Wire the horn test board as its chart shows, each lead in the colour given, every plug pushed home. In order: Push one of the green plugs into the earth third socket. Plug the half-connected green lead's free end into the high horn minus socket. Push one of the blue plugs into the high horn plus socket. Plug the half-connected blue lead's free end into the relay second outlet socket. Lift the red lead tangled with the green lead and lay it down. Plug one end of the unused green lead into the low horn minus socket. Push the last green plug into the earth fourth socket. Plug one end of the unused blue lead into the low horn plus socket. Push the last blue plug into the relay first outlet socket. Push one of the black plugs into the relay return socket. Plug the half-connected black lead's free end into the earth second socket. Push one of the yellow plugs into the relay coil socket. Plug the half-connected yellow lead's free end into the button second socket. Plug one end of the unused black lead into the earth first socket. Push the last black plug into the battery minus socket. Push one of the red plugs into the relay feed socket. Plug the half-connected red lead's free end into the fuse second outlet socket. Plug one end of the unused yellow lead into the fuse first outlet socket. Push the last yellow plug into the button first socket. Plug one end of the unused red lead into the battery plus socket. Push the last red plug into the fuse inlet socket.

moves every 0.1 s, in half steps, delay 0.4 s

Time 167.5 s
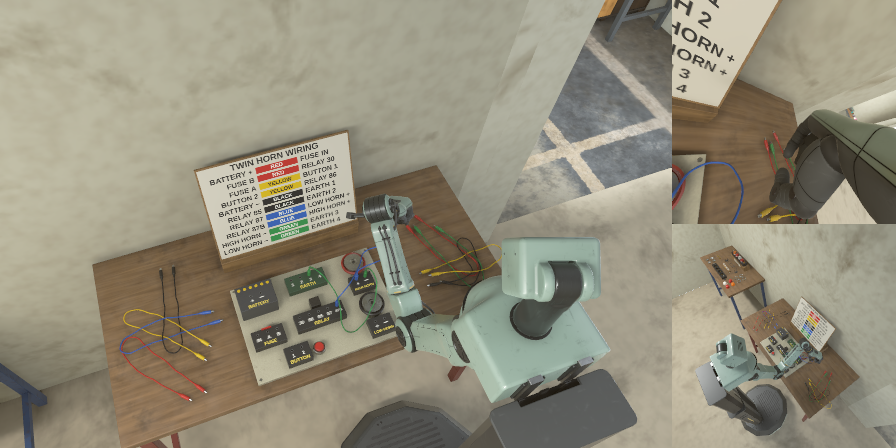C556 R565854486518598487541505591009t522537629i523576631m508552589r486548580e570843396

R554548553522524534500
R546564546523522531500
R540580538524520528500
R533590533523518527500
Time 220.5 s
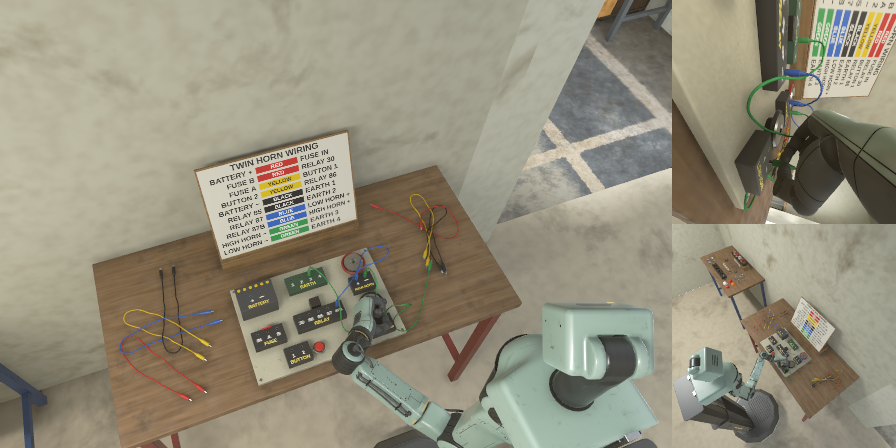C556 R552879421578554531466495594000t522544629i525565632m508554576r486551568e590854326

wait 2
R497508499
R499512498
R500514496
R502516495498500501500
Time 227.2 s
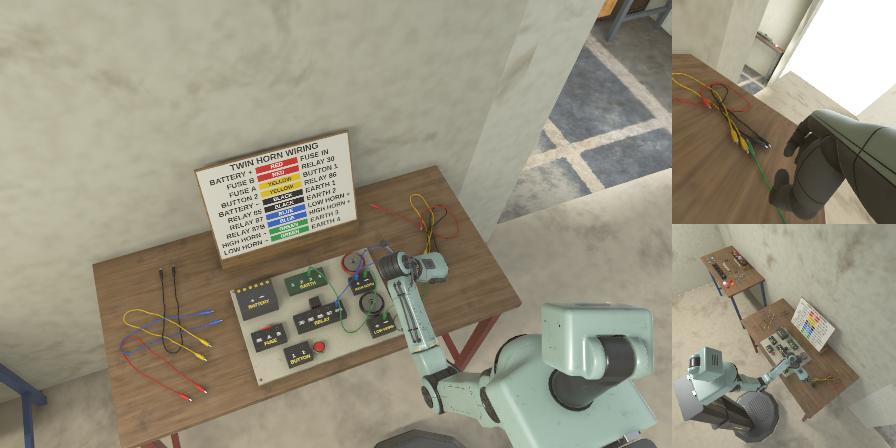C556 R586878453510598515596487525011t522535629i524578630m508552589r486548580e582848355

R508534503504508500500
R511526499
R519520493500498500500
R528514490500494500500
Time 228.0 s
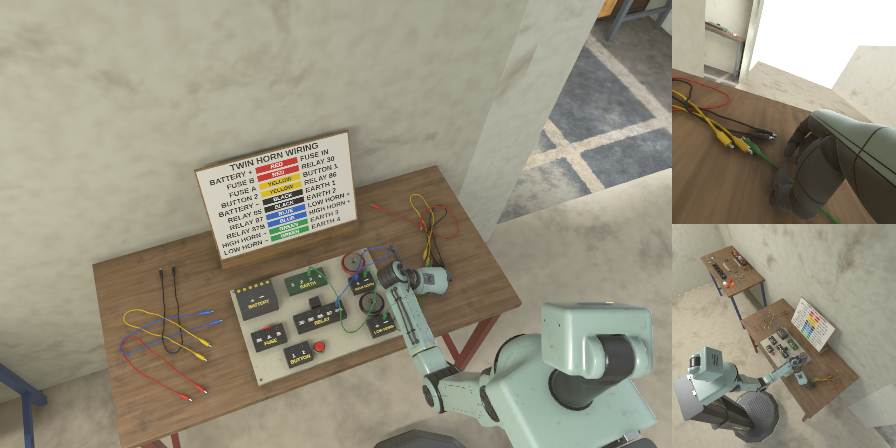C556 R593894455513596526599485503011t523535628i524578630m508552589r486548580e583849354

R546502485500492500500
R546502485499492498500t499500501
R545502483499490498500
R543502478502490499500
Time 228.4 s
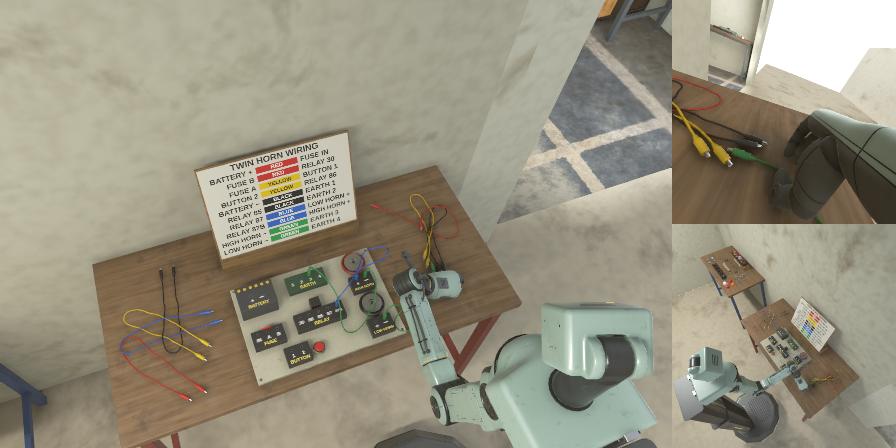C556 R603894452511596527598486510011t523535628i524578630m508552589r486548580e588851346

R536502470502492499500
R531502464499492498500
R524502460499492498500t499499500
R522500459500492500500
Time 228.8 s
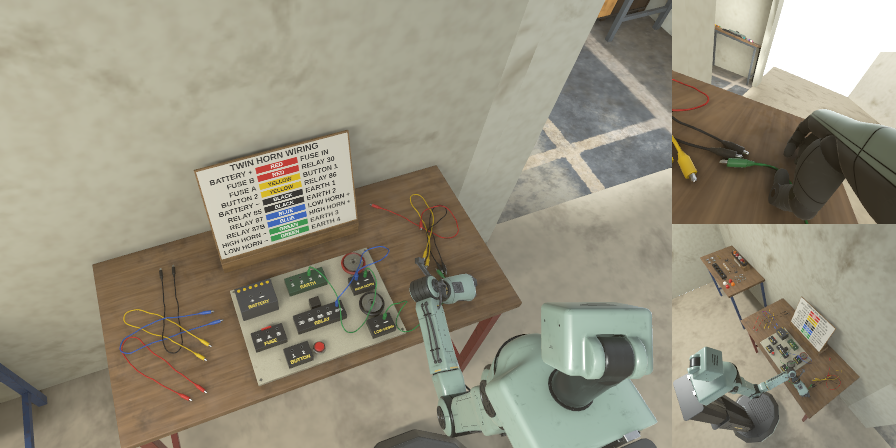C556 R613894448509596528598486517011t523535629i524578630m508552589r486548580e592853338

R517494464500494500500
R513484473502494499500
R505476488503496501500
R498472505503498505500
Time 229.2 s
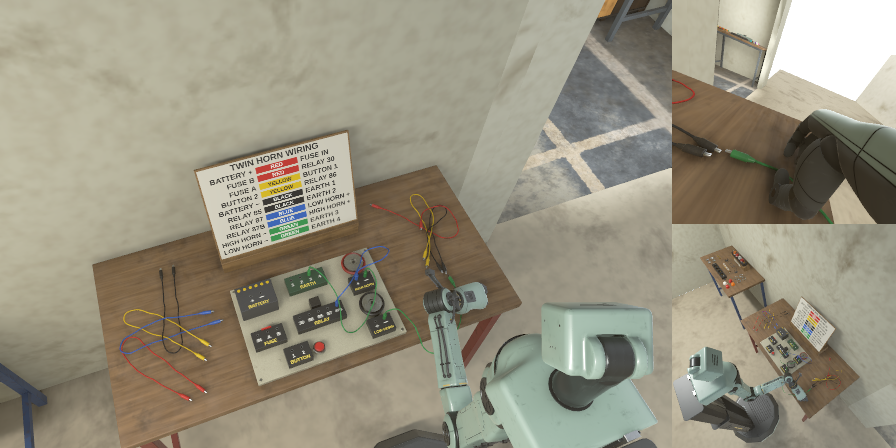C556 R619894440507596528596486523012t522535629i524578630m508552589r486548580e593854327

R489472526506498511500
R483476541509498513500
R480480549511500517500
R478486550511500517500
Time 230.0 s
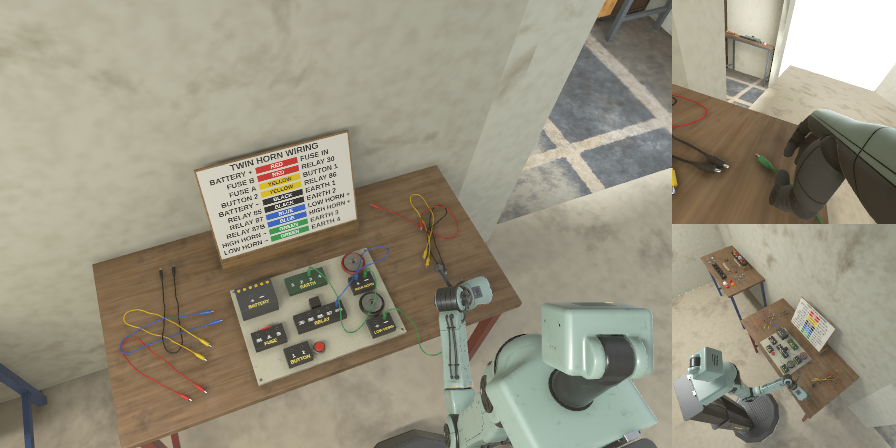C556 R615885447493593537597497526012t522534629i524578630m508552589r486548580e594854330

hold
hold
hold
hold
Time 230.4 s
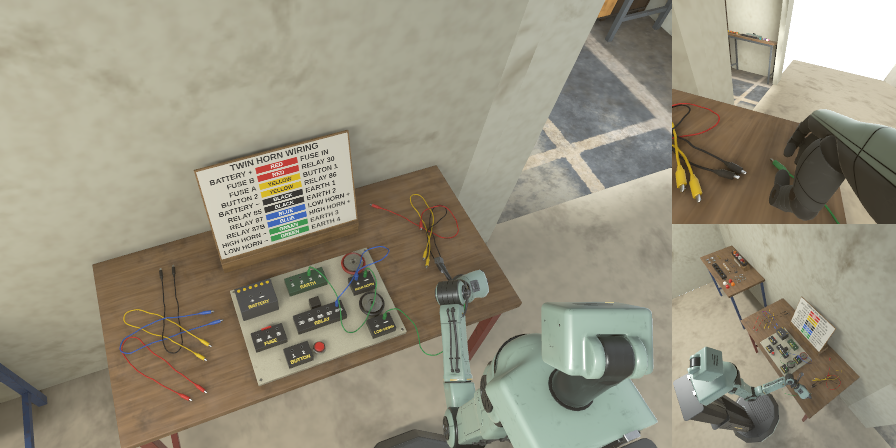C556 R614885450489591539597500526012t522534629i524578630m508552589r486548580e593854332

R502502499500502500500t501502500i500499500
R504504495501506502500
R508508494504512500500t501505498i500495498m500500498r500500498
R512512492506518499500t500499500i499500500m499500500r500500501
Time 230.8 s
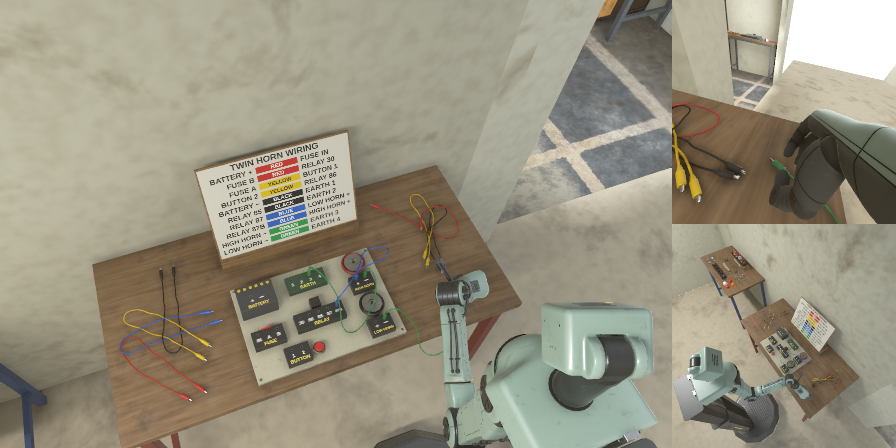C556 R614885450489591540597500526012t522534629i524578630m508552589r486548580e594854332

R512514489505520502500t500503499i500497499m500500499r500500499
R512514489505520502500t500498501i500501501m500500501r500500501
R510510493504516500500t500501500i500499500
R504506495503510501500t500499501i500501501
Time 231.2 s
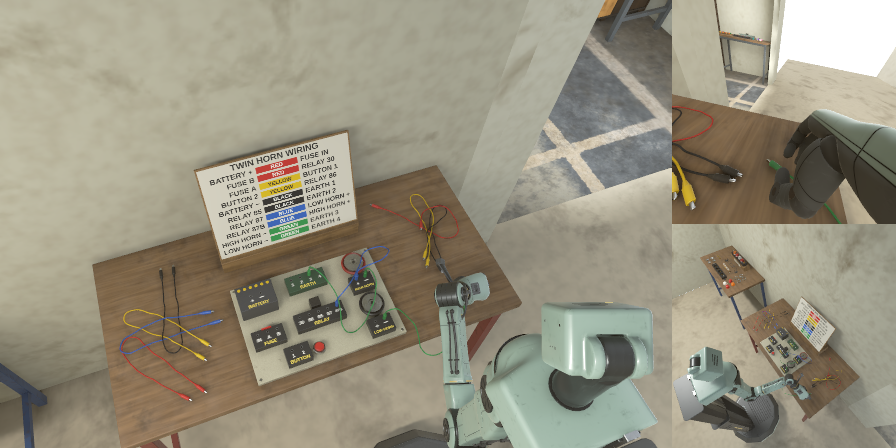C556 R616886449493590543599500517007t523537628i524576629m508552588r486548579e593854331

R501504497
hold
hold
hold
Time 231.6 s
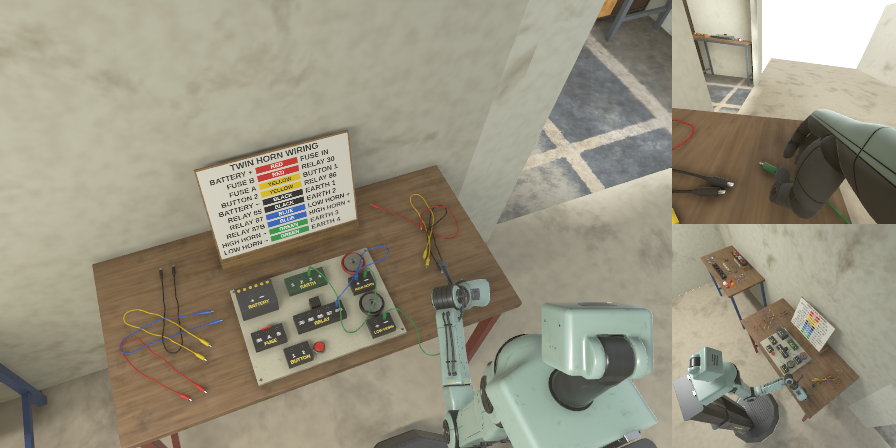C556 R618888448497588547600500505008t523537628i524576630m508552589r486548580e593854331

R500504504
R500510509502498499500
R498516514
R498520517500498500500
R498522514500498500500
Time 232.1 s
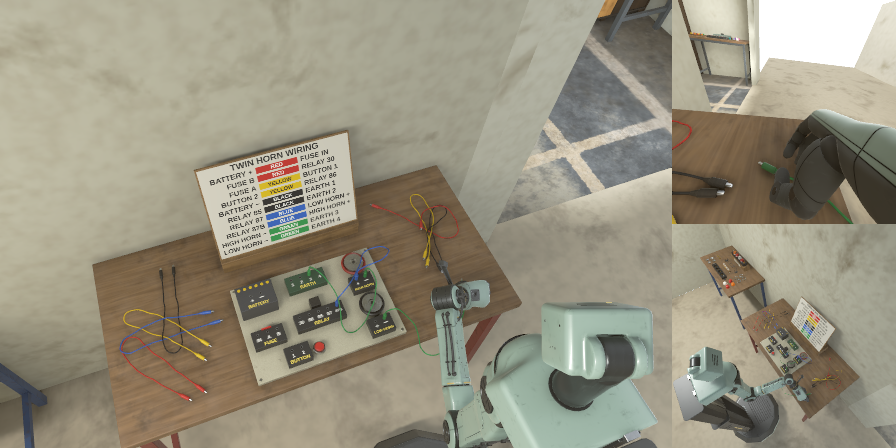C556 R618889448497589546600501505008t523537629i524576630m508552589r486548580e593854331

R500522509
R499516503
R500510500
R500506500
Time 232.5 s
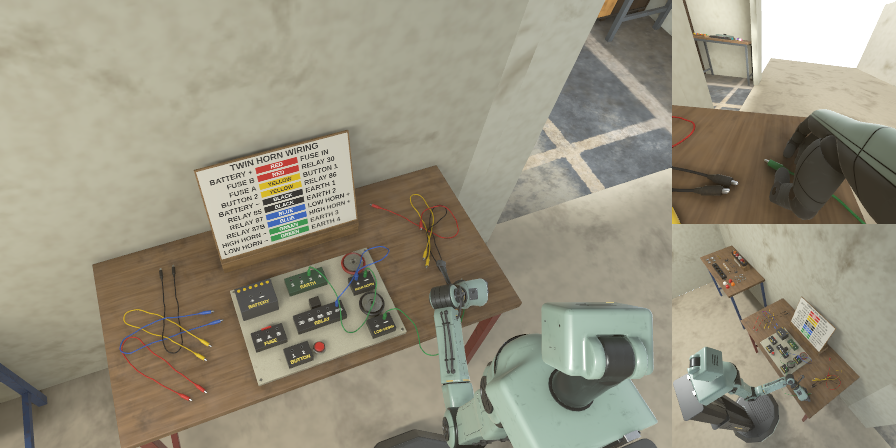C556 R617893451497588547600500507008t523537629i524576630m508552589r486548580e593854333

Rt499499500
hold
hold
Rt499503501i500497501
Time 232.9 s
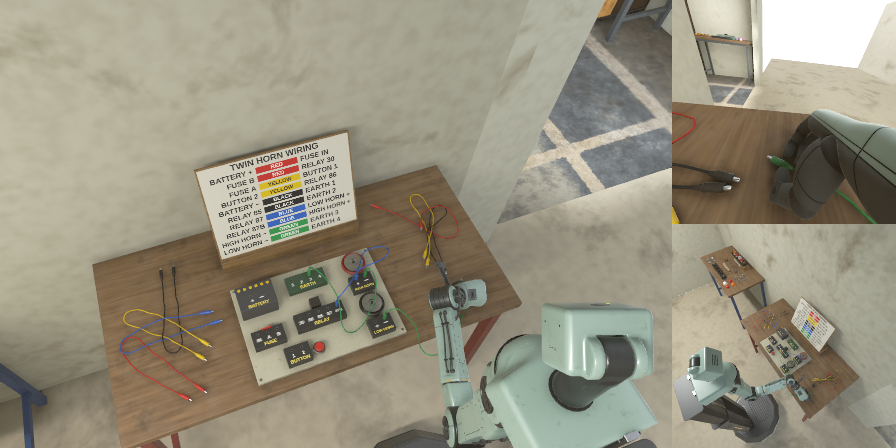C556 R617895452497588547600500507008t523537628i524576630m508552589r486548580e593853333

Rt499504501i500496501
Ri500495500
Ri501495500
Ri501495500
Rt499502500i500495500
Rt499503500i500495500
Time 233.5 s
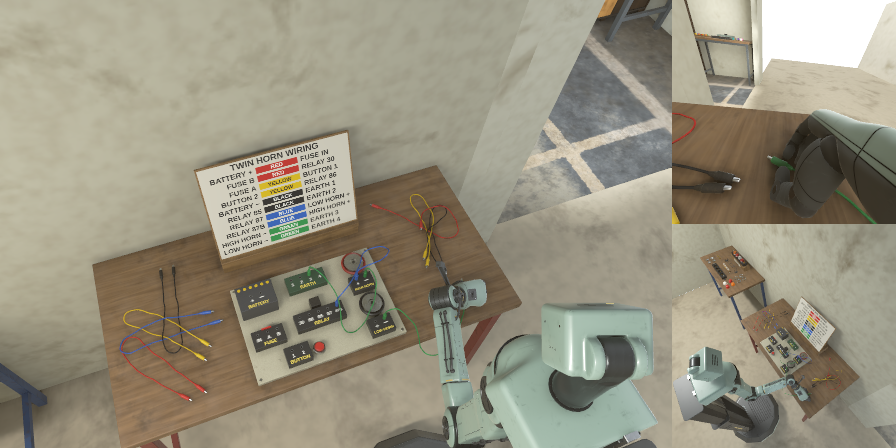C556 R617895452497588547600500507003t523540629i524573631m508552589r486548580e593853333

Rt499504500i500495500
Rt500500499i501499499
Rt500502499i501497498m500500498r500500498
Rt500504498i501496497m500500496r500500496
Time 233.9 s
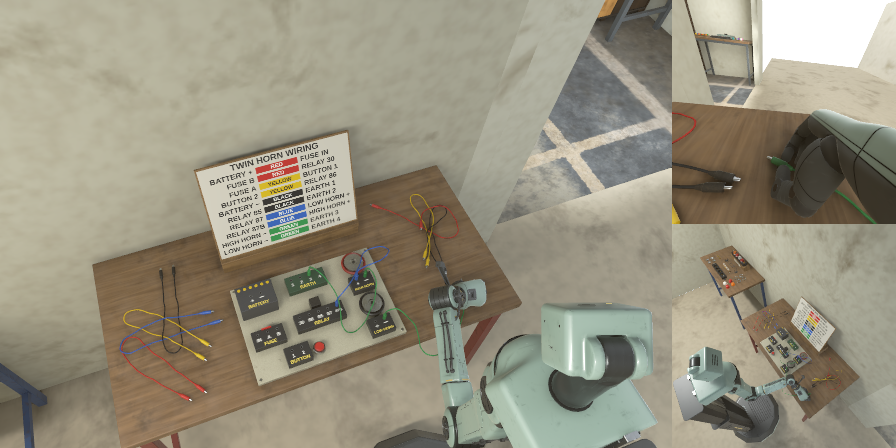C556 R617895452497588547600500507000t523541628i525567631m508552589r486548580e593853333

hold
Rt500506498i500495497m500500496r500500496
R500500500m500500496r500500497
R500494500t500505499i501495498m500500496r500500497
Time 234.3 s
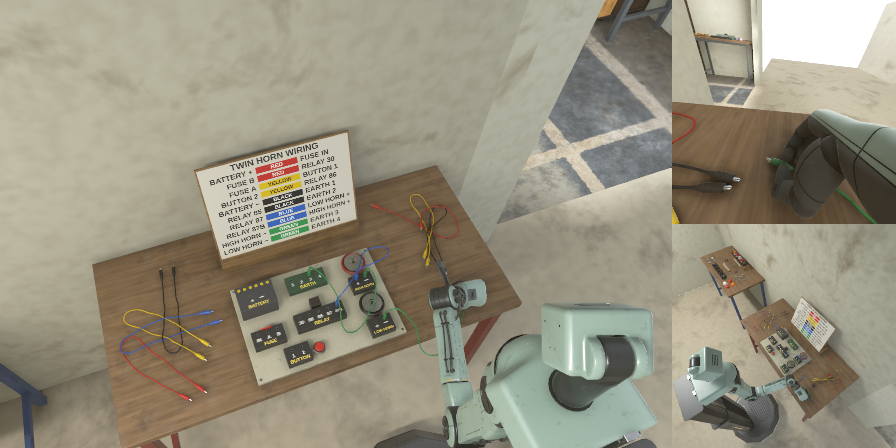C556 R617895452497588547600500507000t523542628i525566630m508552587r486548578e593854333

R500488500t500504499i501496498m500500496r500501497
R500482500t500502500i500497499m500500496r500501497
R499476498i500498499m500501497r500501498
R500472500m500501500r500501499
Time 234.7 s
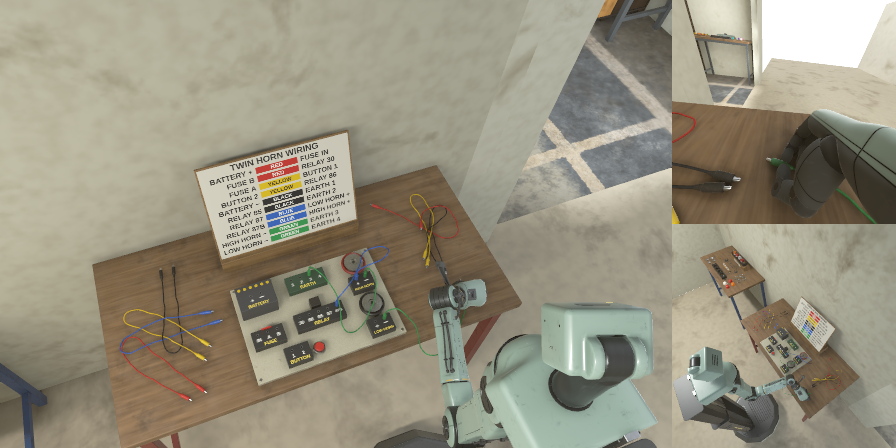C556 R617895452497588547600500507000t522542628i525565630m508552582r487548573e593854333

R500470500t501502499r500501500
R500474500m500500502r500500501
R500480500
R500488500
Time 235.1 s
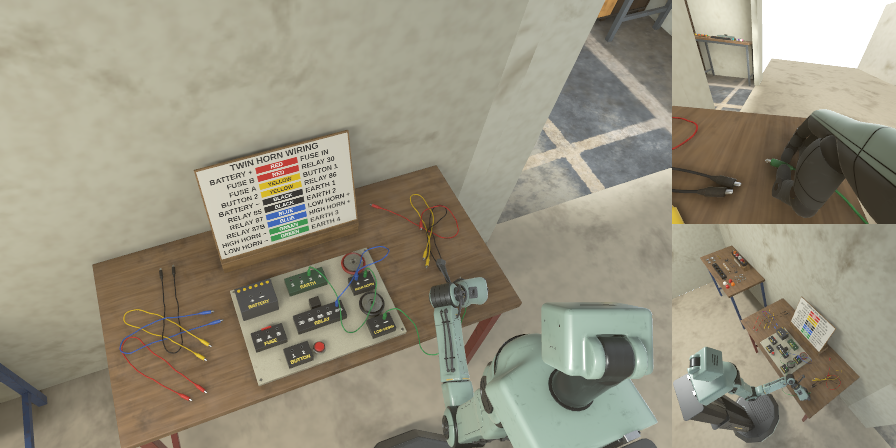C556 R617890452497588547600500507000t522542628i525566631m508553578r486550570e593853334

hold
R501498502
hold
R500500500
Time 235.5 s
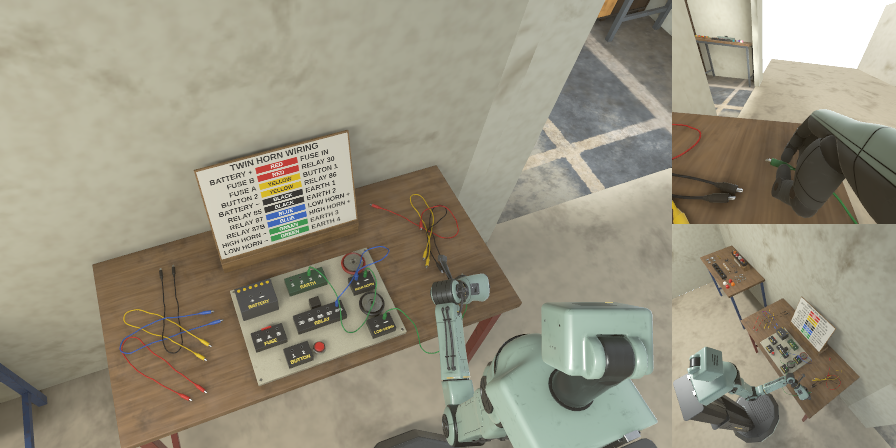C556 R617886452497588547600500507000t522542628i525566631m508553580r486550571e593853334

hold
R496496502499496498500t501504498i501496498
R489488510497492499500m500500498r500501499
R480476522493486499500t501505499r500501498
R466464534488476499500i501496498m500501497r500501498
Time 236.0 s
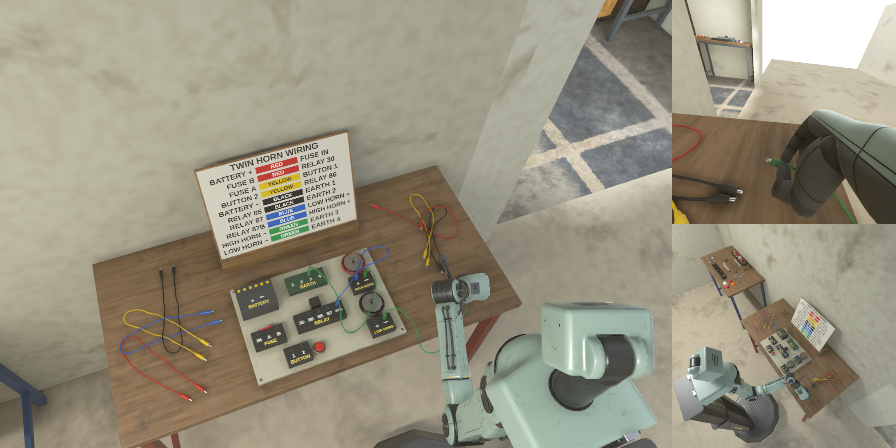C556 R617885452497588547600500507000t522542628i525566631m508553580r486550571e593853335

R455454544485468497500r500501498
R450446551484464495500
R444442552482462496500i500495498m500500499
R440444549481462494500
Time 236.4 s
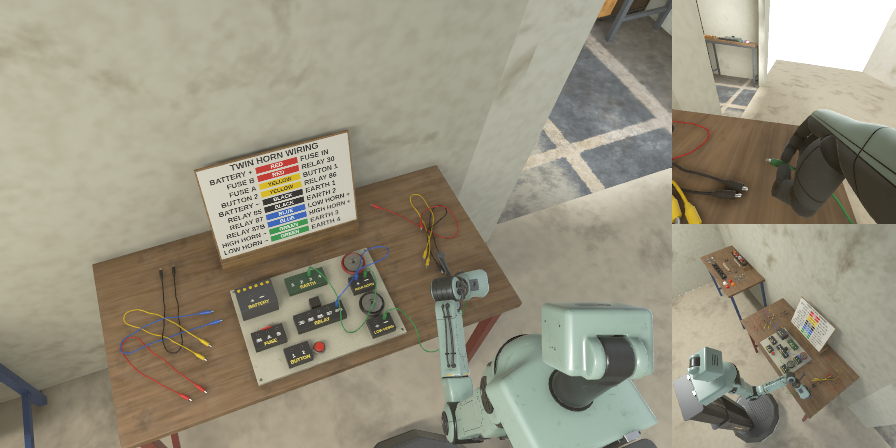C556 R614882455494590543599500515000t523543628i525566631m508553578r486551570e593853339

R435446545483462493500t501504498i501495497r500500499
R426450540485460492500
R419452535486458489500
R412454530486458487500
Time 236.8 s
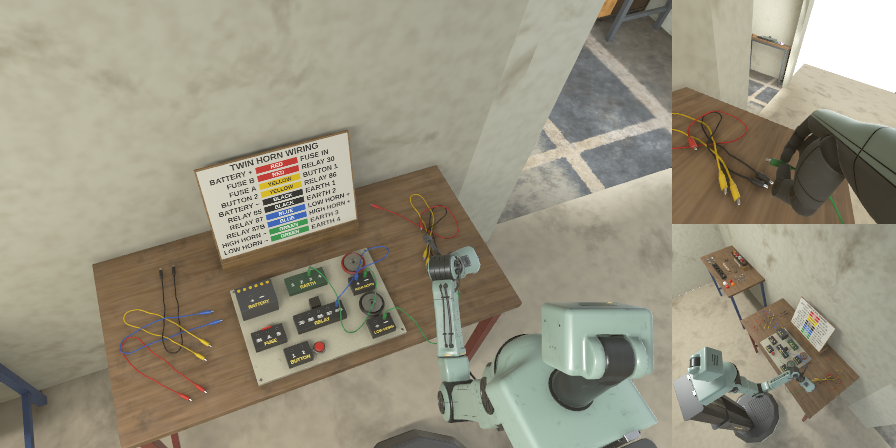C556 R602870465487595528591500542000t523543629i525566631m508554576r486551568e590849355

R408456527486460487500
R408458527486460487500i500496498
R407462521488458486500
R404468511490458485500t501505498i501495498
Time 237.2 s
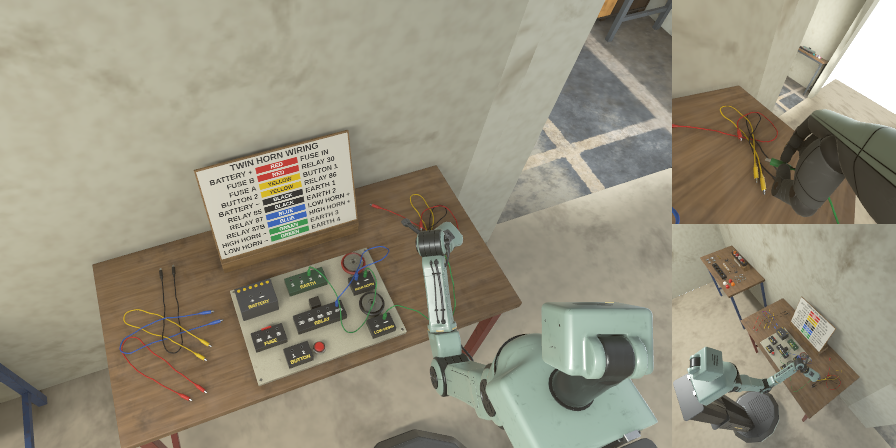C556 R585860473489599513574499567000t523543629i525565631m508554576r486551567e585843368

R402476499492460484500t501504498i501496498
R401484486493460483500
R400492477495458482500
R399494476495458482500t501505498i501495497
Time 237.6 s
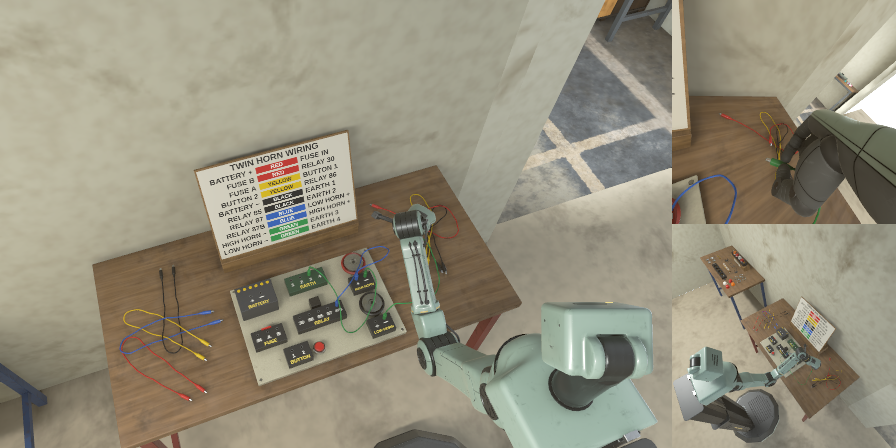C556 R565851477499600501549500587000t523543629i525565631m508554576r486551567e576837378

R400502473497458481500t501504498
R404510471498458479500
R407524472501460475500i500496498
R412538474503460471500
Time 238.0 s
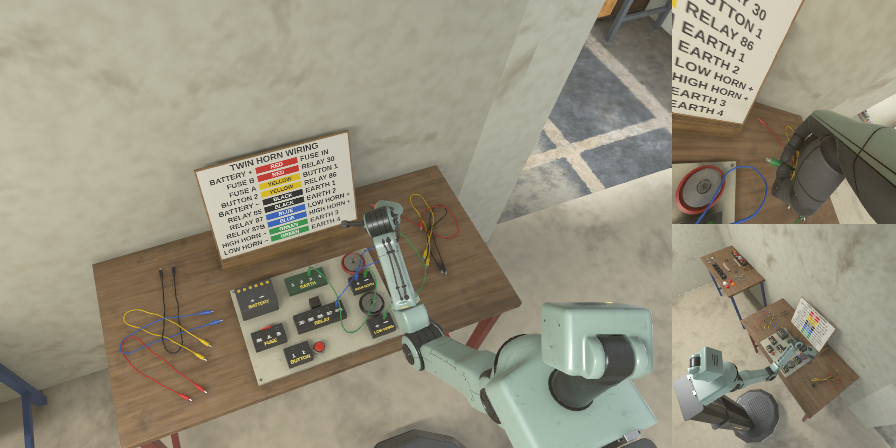C556 R544848473513599498520499598000t523543629i525565631m508554576r486551567e566834378

R416552473506460468500t501505497i501495497
R421560473508460469500t501506497i501494496
R430562473509462470500t501507497i501493496
R442558478509468475500t501508497i501492496
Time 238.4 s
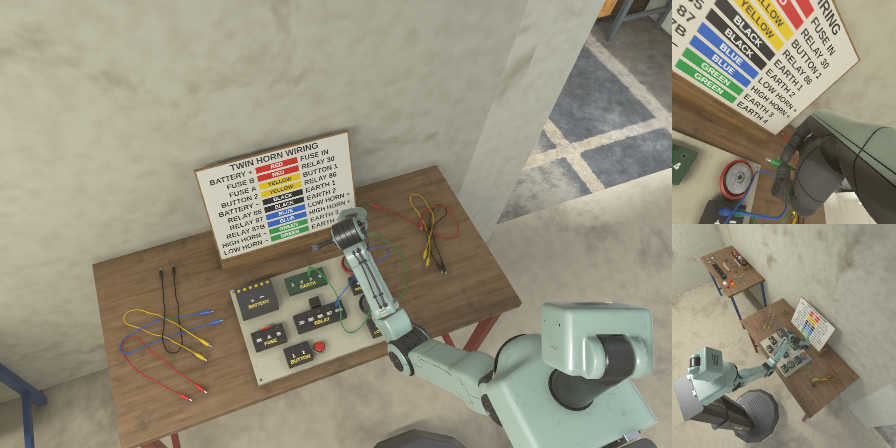C556 R523851468531595504489499599000t523542628i525565631m508554576r486551567e557834372

R459552485510478484500t501509496i502492495
R478546491505488493500t501510496i502491495
R491538496503494496500
R497530499t501508496i501492495
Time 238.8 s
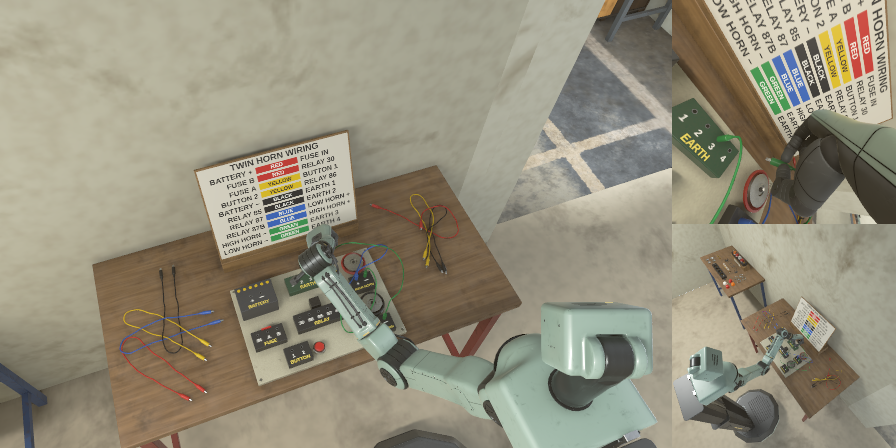C556 R508863463550584521460500592000t523543628i525565631m508554576r486551567e552836365

R500524500t500506498i501493497
R501516502t500504498i501495497
R501508502
R500502500t500505498
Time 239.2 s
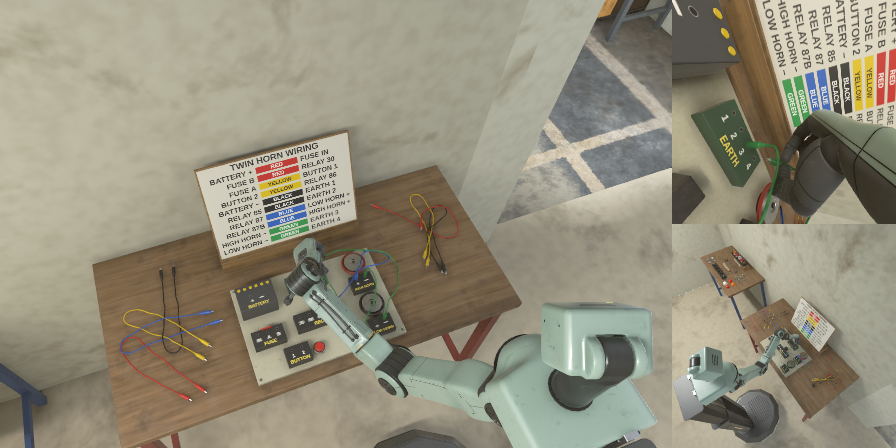C556 R503873461554579529453500588000t523543628i525565631m508554576r486551567e552837362

hold
hold
hold
hold
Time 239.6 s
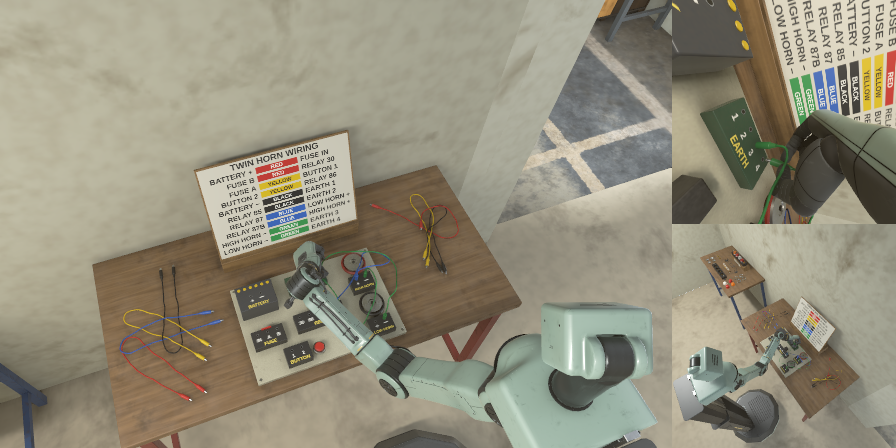C556 R503876461553579529453500588000t522542629i525565631m508554576r486551567e553837362

R502506504505500497500
R503510505509500495500
R503512505
R504508507
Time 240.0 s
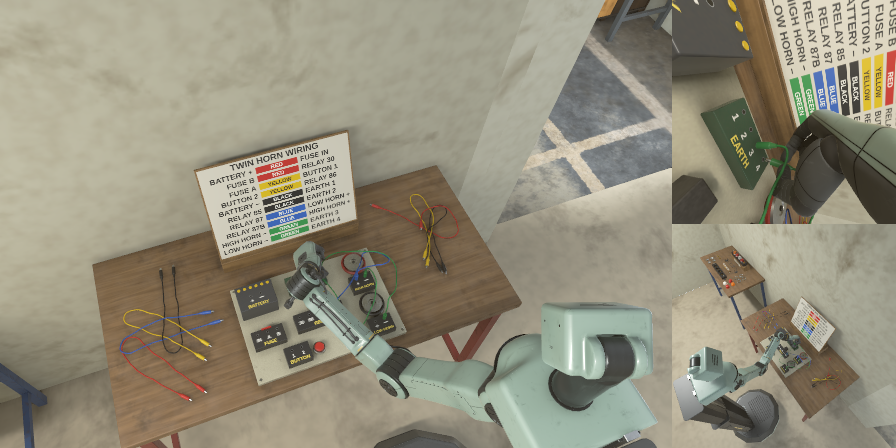C556 R503876461553580529453500588000t522543629i525565631m508554576r486551567e553837362

R505506506503500501500
R505506504
R502506504
hold
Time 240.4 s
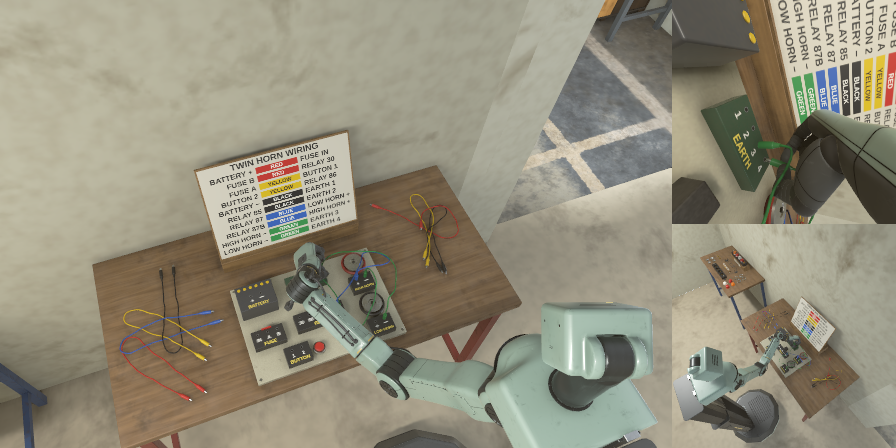C556 R504878463555577532453497588000t522543629i525565631m508554576r486551567e553838361

R501502502
R500502500499500498500
R498500496502500495500
R492500493505500488500
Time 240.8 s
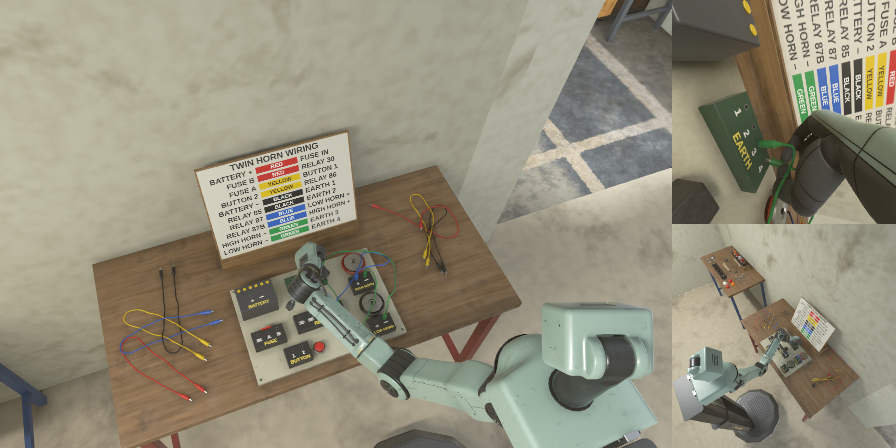C556 R504879464555577533453496588000t522543629i525565631m508554576r486551567e553838361

R489500492507500487500
R489500492507500487500t501506498i501493497
R490500494509500486500t501507497
R487502493508500485500t501508497i501492496
